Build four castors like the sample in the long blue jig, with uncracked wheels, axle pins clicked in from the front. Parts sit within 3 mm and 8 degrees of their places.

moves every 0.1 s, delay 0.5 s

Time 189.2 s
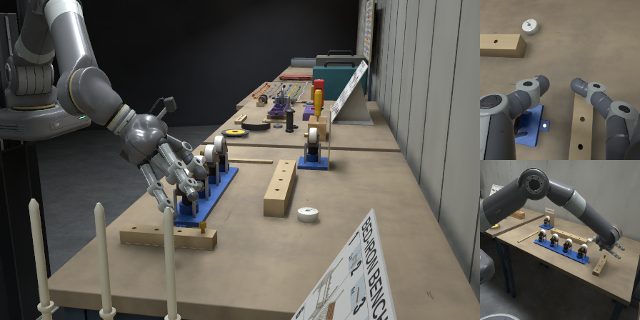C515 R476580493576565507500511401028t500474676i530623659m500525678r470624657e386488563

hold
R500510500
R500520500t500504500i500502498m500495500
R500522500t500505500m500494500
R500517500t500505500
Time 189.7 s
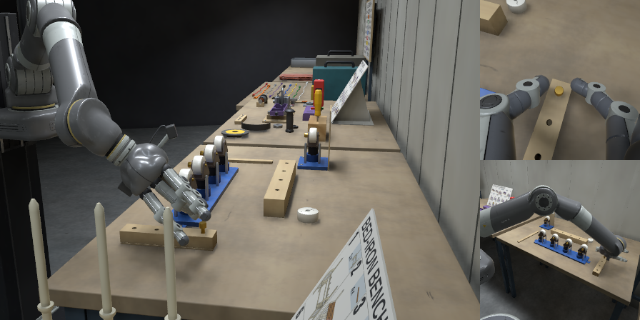C515 R477588488576564506508500400028t500474676i530623659m500525678r470624657e386493560

R500508501t500505500m500494500
Rt500505500m500494500
R500500500t500505500m500494500
Rt500501500m500498500
Rt500507497i500501499m500487494r500497502
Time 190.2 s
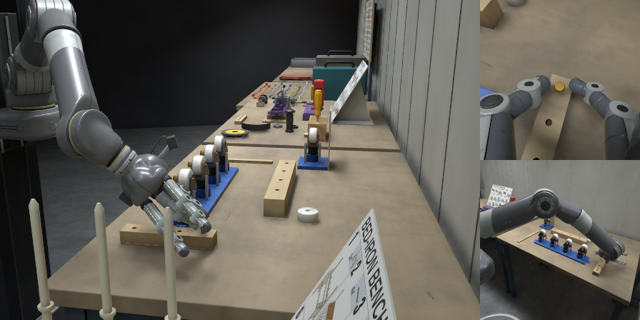C515 R477596488576564506508500400020t500477676i530622659m500520678r470624657e386498557

Rt500515493i500497502m500475487r500493506
R500499500t500521490i500494505m500467482r500492506
R500491500i500493506r500492506
R500482500t500520491i500494504r500492506
R499475501i500495503r500492505
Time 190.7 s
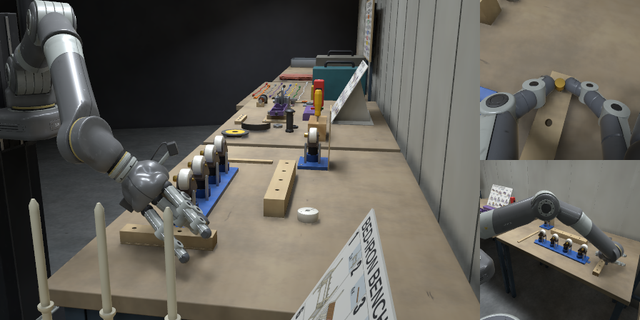C515 R477597488577564506508500400012t500481676i530622660m500516679r470624657e386498557

R499471502501500500500i500495503r500492505
R499466509504503501500i500493504r500492505
R499462519508506501500i500492504r500492505
R498460533515511501500i500493504r500492504
R495461543522516503500i500494503r500492504
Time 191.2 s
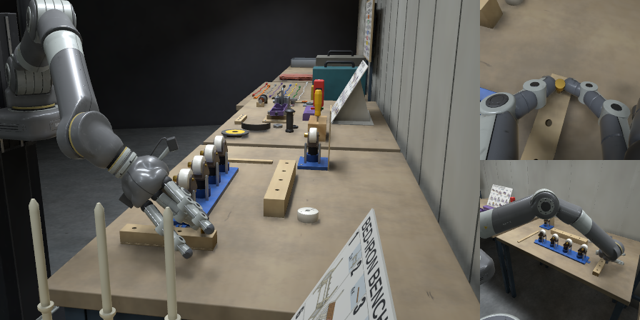C515 R477592488576564506508500400008t500483675i530611668m500514678r470613666e386494559

R494463549527520504500i500494503r500493503
R495465551530522504500
R495467550531523504500
R495472549532524505500i500498501r500499501
R496485547533525505500
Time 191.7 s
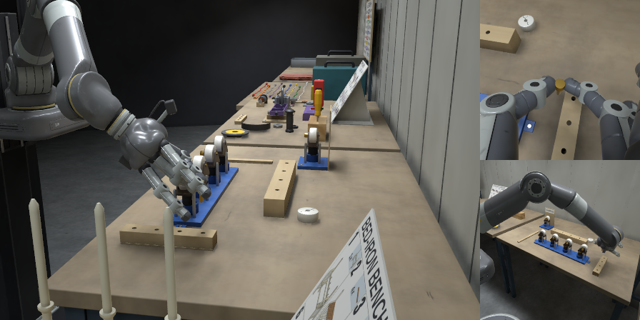C515 R475572499576564507494517402008t500483675i530601673m500514678r470600673e384475572

R496498546533525505500
R496507544533524505500
R495510543532524506500
R496511543532525506500
R496511542532525507500
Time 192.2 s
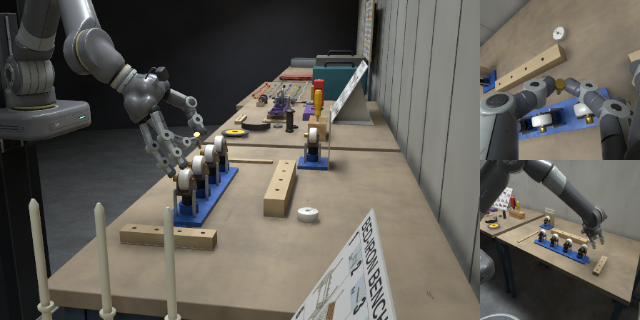C515 R472555526575565510453563438008t500483675i530596676m500514678r470595676e379456594

R495511542531525507500
R496510541531525507500
R495510542531525507500
R495510543531525508500
R495510544531525508500
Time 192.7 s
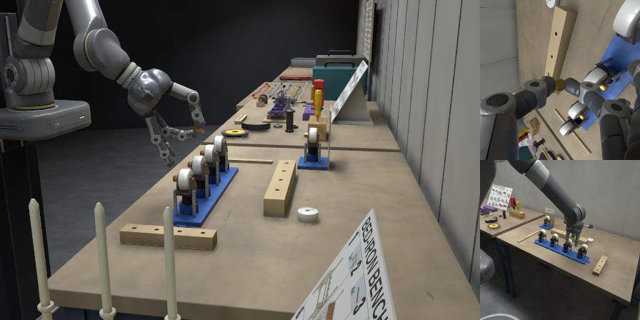C515 R469559550574566514433573512008t500483675i530595676m500514678r470595676e377450605

R495511545531525508500
R496512547531525509500
R495513549530525509500
R494513553530525509500
R493515554529525509500
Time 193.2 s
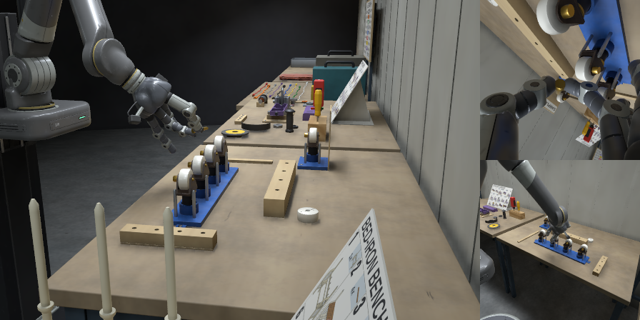C515 R466565573572567518448536577008t500483675i530595676m500514678r470595676e374446614

R494519552526522509500
R495523545521517507500
R497523528512509504500
R498519511
R500510501501500500500
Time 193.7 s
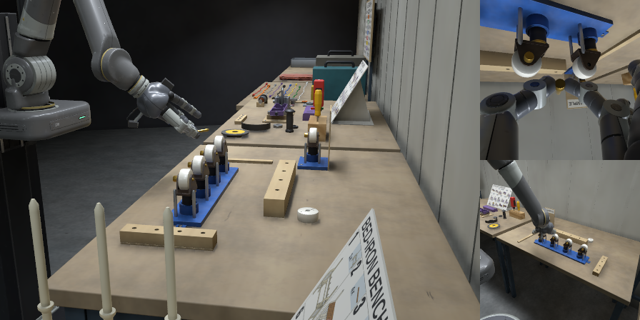C515 R463572601571567522492477597008t500483675i530595676m500514678r470595676e372444622

R500504499
R500500500
hold
hold
R505500498500499499500
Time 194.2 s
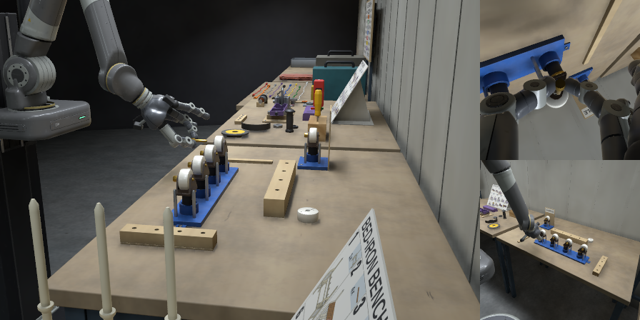C515 R461583617570568524515454587008t500483675i530595676m500514678r470595676e379447624

R510501497499499498500
R511501497
R509500499
R508499498
R509500498
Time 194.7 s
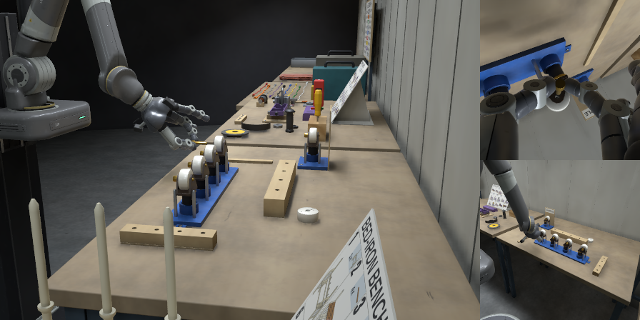C515 R462583617570567524514453587008t500483675i530595676m500514678r470595676e380447623

R510500498
R511500498
R511499498
R510500498t500515494m500475488
R508500498t500505499m500491497
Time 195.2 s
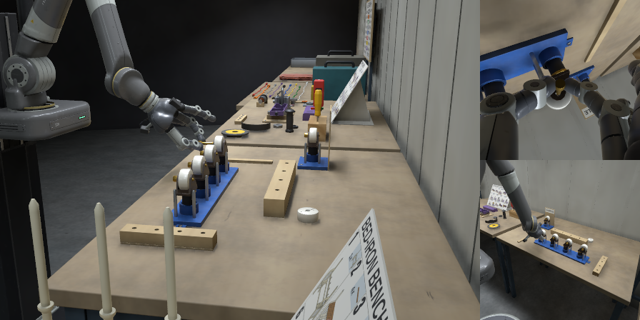C515 R467584615571567524513454588008t500483675i530595676m500514678r470595676e383449623

Rt500499500m500501500
Rt500498500m500502500
Rt500496500m500502500
Rt500495500m500503500
R501500500t500494500i500514492m500505499r500515492
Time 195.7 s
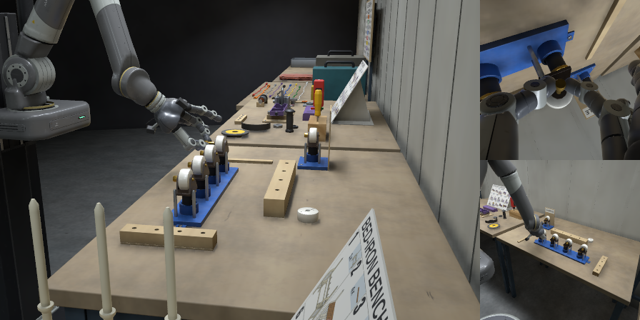C515 R472583615571567524513454588009t500483675i530595676m500515678r470595676e385450623

Rt500496501i500522487m500504500r500517491
R498500500i500523486r500519488
R492500502i500515489r500516489
R485500502i500508493r500513490
R483501499i500505496
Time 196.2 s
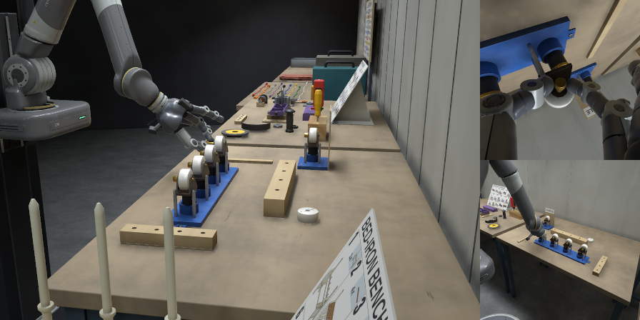C515 R473583614571566524513454588019t500478675i530598675m500520678r470598675e385450623

R485503495r500503497
R492506490r500504496
R500506487
R507504490i500501499
R511501495
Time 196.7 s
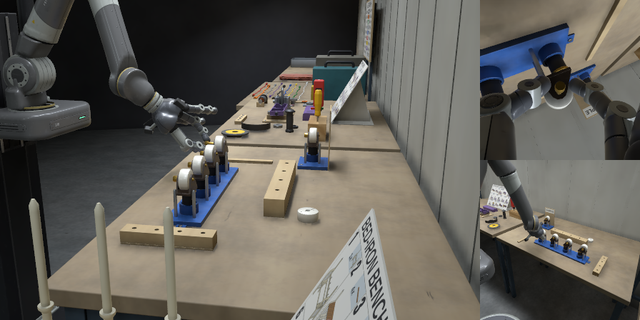C515 R468584615571566524514454588024t500475676i530620661m500522678r470622660e383449623

R513500497
R515501496
R515501496
R513501497
hold
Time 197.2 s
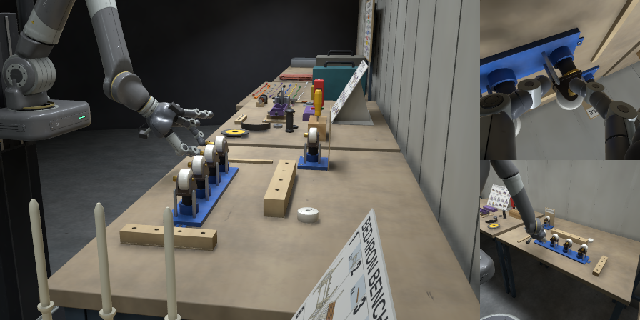C515 R467586611570566525513454588025t500475676i530624657m500524678r470621660e386451620

R504500499m500498500
hold
R503500500
Rm500498500
R501500500
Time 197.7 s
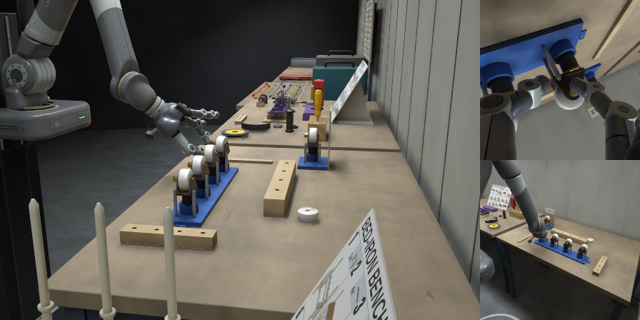C515 R472586609570566525513454588025t500475676i530625657m500523678r470621660e388452620

R495500501m500498500
R488499501
R485492497500500499500
R485484489t500496500m500504500
R482477473500500497500t500488500m500513500
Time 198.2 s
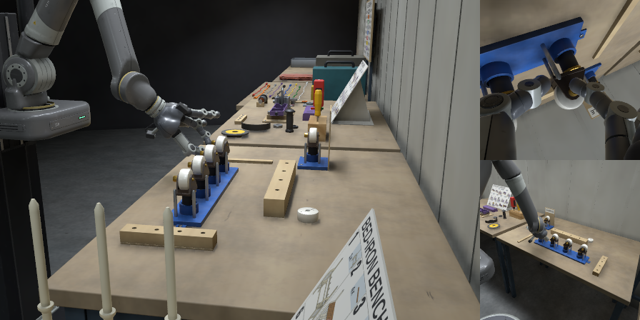C515 R472586609571566524513454588024t500475676i530625657m500523678r470621660e388452620

R478474460499500495500t500480500m500521500
R476474453499500493500t500481500m500520500
R476476452499500493500
R476480452499500493500
R478485456499500494500
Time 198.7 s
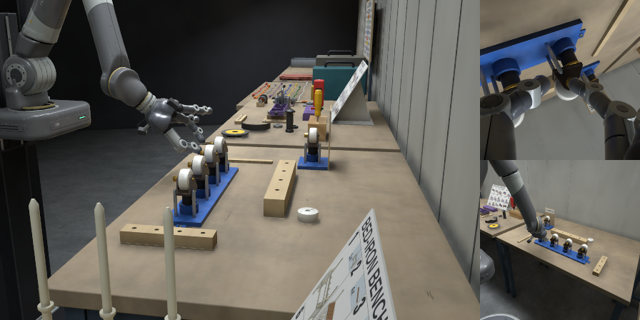C515 R464579604573565524512454588031t500472676i530625657m500526678r470621660e379448619

R484493467500500496500
R491500480500500498500
R496502491
hold
hold
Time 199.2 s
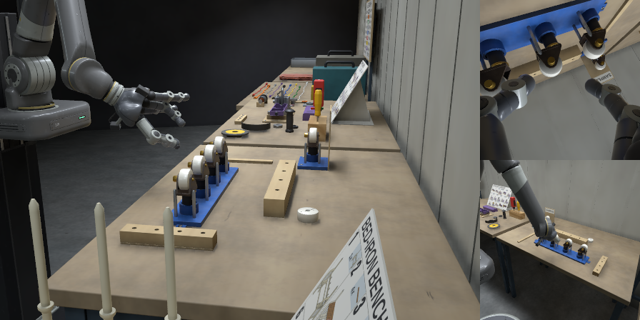C515 R451567578580556522507455589068t500453676i530625657m500545678r470621660e371446610

hold
R505494504496497501500t500504500m500496500r500504497
R511488509490492503500t500505500m500495500
R517489516484486507500t500505500m500495500
R521493519479480509500t500505500m500495500
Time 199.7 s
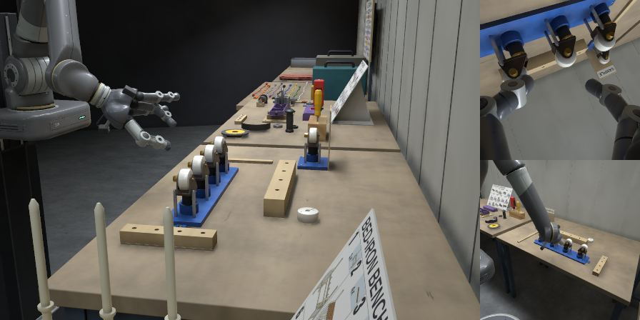C515 R449567573581554522506455589069t500453676i530625657m500545678r470621660e372447607

R523495518476476510500t500505500m500495500
R522496517477474510500t500506500m500495500
R521498517479472510500t500506500m500495500
R521501516481470511500t500506500m500495500
R521502516483469511500t500506500m500495500
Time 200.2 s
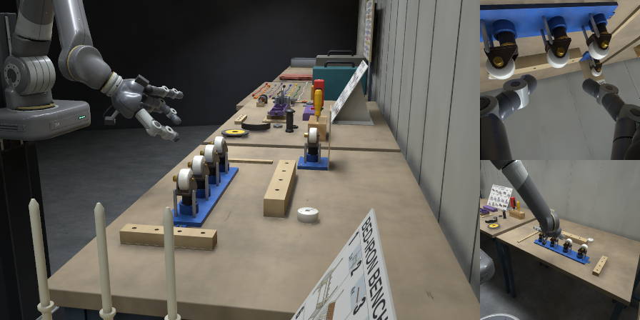C515 R455563579571566525489476596059t500458676i530625657m500540678r470625657e368444615

R521503517485469510500t500506500m500495500
R521505517488468509500t500506500m500495500
R521507518490467510500t500506500m500495500
R523510519492467510500t500506500m500495500
R523512518495470508500t500506500m500495500
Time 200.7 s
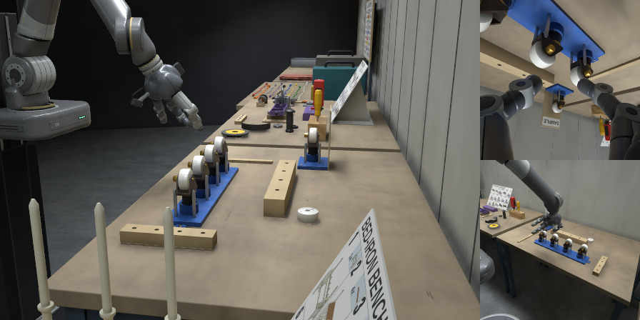C515 R466563588542587526440506579044t500466676i530625657m500533678r470625657e375445620

R517514514498479506500t500506500m500495500
R510513508499489503500t500506500m500495500
R504508504t500506500m500495500
R501502502500499500500t500506500m500495500
Rt500506500m500495500
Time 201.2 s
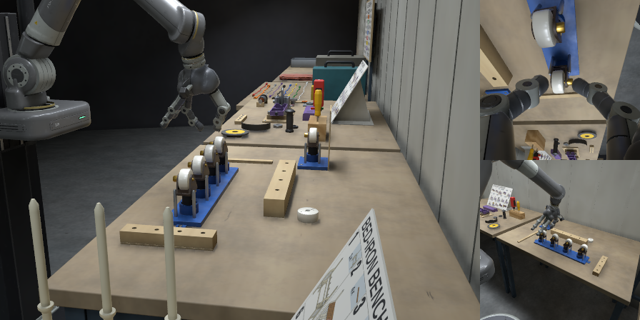C515 R478568598510596526404503528028t500474676i530625657m500525678r470625657e393455621

Rt500506500m500495500
Rt500506500m500495500
Rt500506500m500495500
Rt500505500m500495500
R500501500m500495500
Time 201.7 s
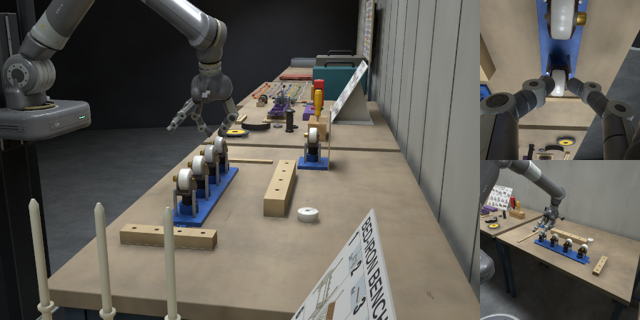C515 R480571601504597526402500518012t500483676i530625657m500518678r470625657e398459621

R500506500m500495500
R499512500t500506498i500499501m500492497r500498501
R500516499t500509496i500493506m500487494r500493506
R500516499t500504498m500496498r500493506
R500515500i500492506m500496498r500492506
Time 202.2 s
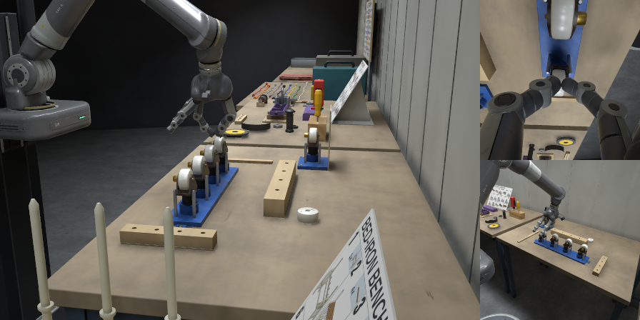C515 R480572601504597526402500518000t500490676i530625657m500511678r470625657e398459621

R500513501i500494504r500492506
R500508503t500503498i500494504r500493505
R501503506i500495503
R501500508t500502498m500496498
R501499508
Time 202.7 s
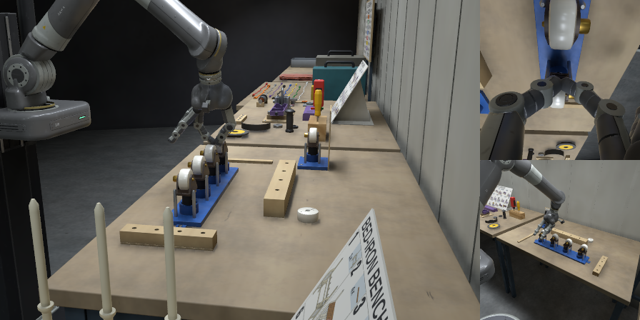C515 R480579601504597526402500518000t500491676i530618663m500510678r470617663e401462621

R501493504
R500486500
R500478498
R499474497
R499478497
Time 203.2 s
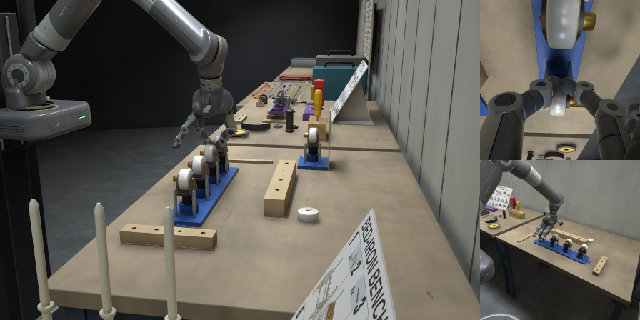C515 R481582604504597526402500518000t500490675i530610667m500510678r470611668e402462622

R500485498m500497499
R500493499
Rt500502499
hold
hold
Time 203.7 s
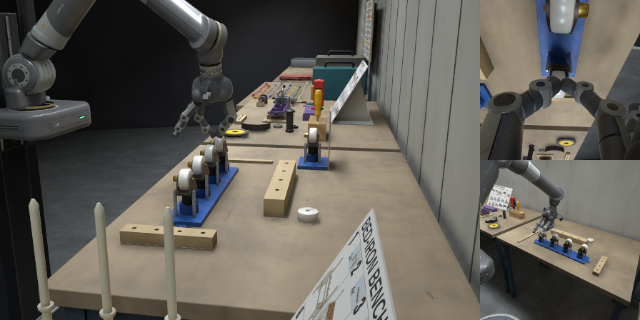C515 R480571603505597526402500518000t500490675i530610667m500510678r470611668e398458623

R495493494500501499500t500499499i500501500m500500499r500501499
R487485487499502498500t500485501i500506496m500514501r500506496
R475479474498505497500t500474501i500511492m500530501r500512491
R464478463498508496500t500470501i500512491m500535501r500513490
R459480457498510494500t500473500i500509493
R457483456498511493500m500512499
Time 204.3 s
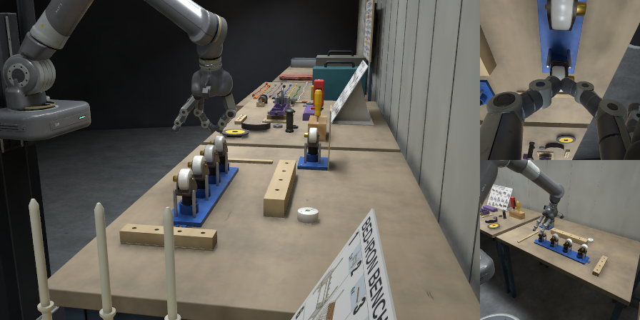C515 R480568602505597526402500519000t500489675i530611667m500510678r470610668e396457623

R458488457498510493500
R461493460498509495500
R472500471499506497500m500499500
R484504483500503499500t500500499
R493504492
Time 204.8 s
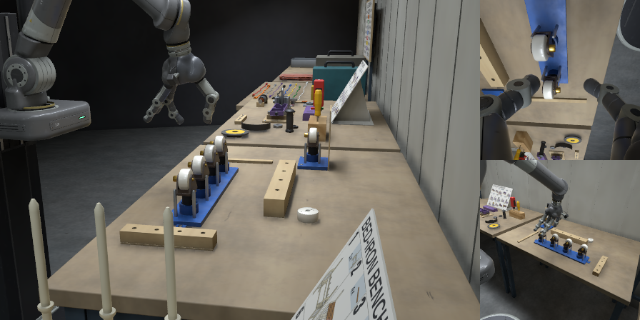C515 R462557582519596520406511533067t500455676i530625657m500546679r470625657e378446621

hold
R500500500
Rt500500501
hold
hold
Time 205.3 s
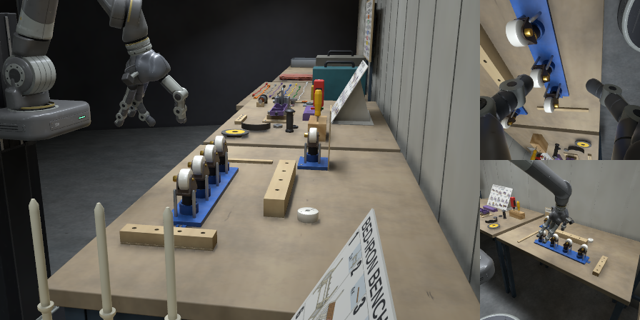C515 R449557568526595517411517542070t500452676i530625657m500546678r470625657e370444618

R500500500
hold
hold
hold
hold
hold
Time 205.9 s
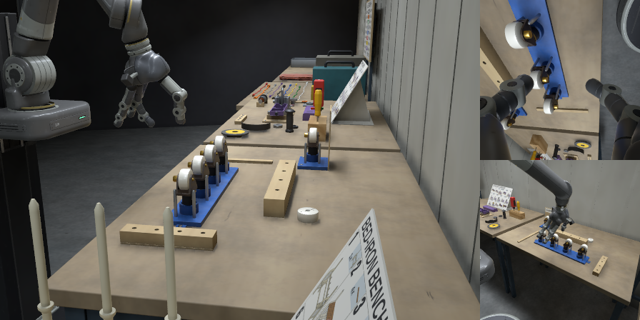C515 R449557568526595517411517542070t500452676i530625657m500546678r470625657e370444618

hold
hold
hold
hold
hold
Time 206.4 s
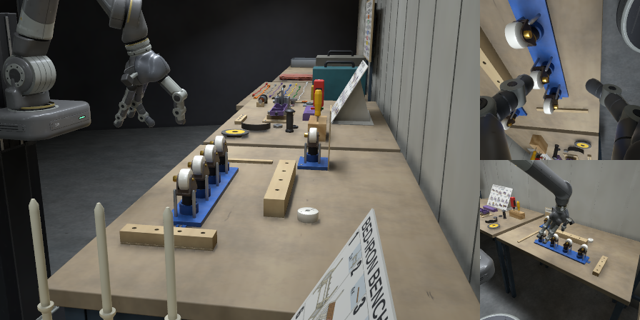C515 R449557568526595517411517542070t500452676i530625657m500546678r470625657e370444618

done
